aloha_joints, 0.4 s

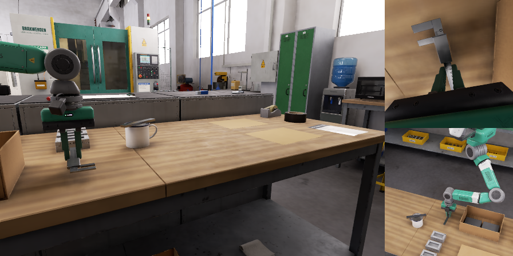R joints -71 60 130 129 -42 -83 -91, 249 -42 42, 0 0 -100, -32 95 0, 16. Torso joints 321. Base. Camera -351 -253 235, 96 -16 -21, -16 -99 0
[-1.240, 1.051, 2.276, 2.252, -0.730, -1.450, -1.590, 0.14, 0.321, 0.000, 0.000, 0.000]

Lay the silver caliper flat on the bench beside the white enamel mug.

[-0.965, 0.861, 2.123, 2.226, -0.709, -1.658, -1.761, 0.00, 0.320, 0.000, 0.000, 0.000]
